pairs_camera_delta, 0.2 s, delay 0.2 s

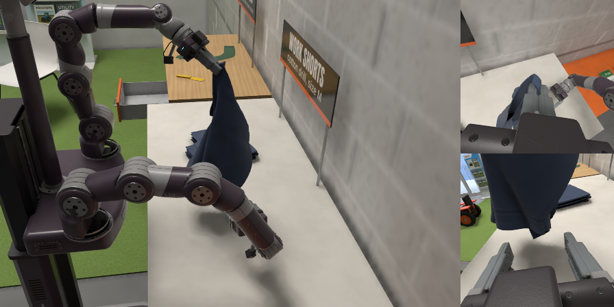R 24 178 1380, -37 -34 86, 93 -18 33, 79. L -38 -252 1267, 74 67 5, -38 48 -79, 4. Base. Camera 1857, 2 -84 -54

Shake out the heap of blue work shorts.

R: position x=-5 y=+0 z=+0 rotation rx=+0.2 ry=-3.1 rz=-1.9 grip=-4 | L: position x=-4 y=+0 z=+0 rotation rx=-0.4 ry=+3.8 rz=+1.7 grip=+2 | base forward=+0 left=+0 turn_left=+0.0
